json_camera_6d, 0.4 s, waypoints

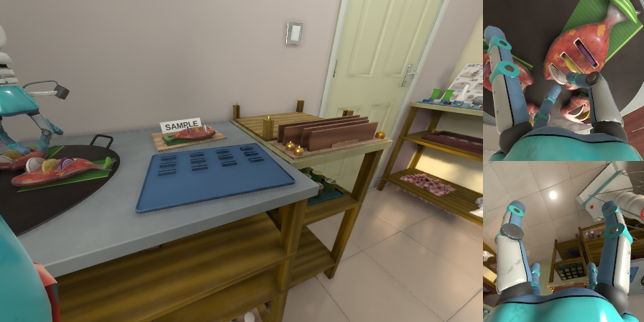R 434 -8 -187, 0 89 45, -77 -29 57, 126, tips 0 -73 123, 72 0 123, 0 72 123, -72 0 123. L -454 -28 388, 0 89 46, 98 -10 19, 16, tips 0 15 123, 91 0 113, 0 -15 123, -96 0 109. Base. Head 40 27. Camera 221, 0 -89 -45
{"right": {"position": [0.434, -0.008, -0.187], "rotation": [-0.643, 0.347, -0.683, -0.766, -0.292, 0.572], "gripper": 0.126, "thumb": [0.000, -0.073, 0.123], "index": [0.072, 0.000, 0.123], "middle": [0.000, 0.072, 0.123], "ring": [-0.072, 0.000, 0.123]}, "left": {"position": [-0.454, -0.028, 0.388], "rotation": [-0.217, -0.454, 0.864, 0.976, -0.099, 0.193], "gripper": 0.016, "thumb": [0.000, 0.015, 0.123], "index": [0.091, 0.000, 0.113], "middle": [0.000, -0.015, 0.123], "ring": [-0.096, 0.000, 0.109]}, "base": [0.000, 0.000, 0.000], "head": [0.698, 0.471]}

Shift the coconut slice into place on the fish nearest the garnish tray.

{"right": {"position": [0.435, -0.008, -0.187], "rotation": [-0.643, 0.347, -0.683, -0.766, -0.292, 0.573], "gripper": 0.126, "thumb": [0.000, -0.073, 0.123], "index": [0.072, 0.000, 0.123], "middle": [0.000, 0.072, 0.123], "ring": [-0.072, 0.000, 0.123]}, "left": {"position": [-0.465, -0.021, 0.389], "rotation": [-0.200, -0.455, 0.868, 0.980, -0.090, 0.179], "gripper": 0.017, "thumb": [0.000, 0.014, 0.123], "index": [0.095, 0.000, 0.109], "middle": [0.000, -0.015, 0.123], "ring": [-0.097, 0.000, 0.108]}, "base": [0.000, 0.000, 0.000], "head": [0.698, 0.471]}
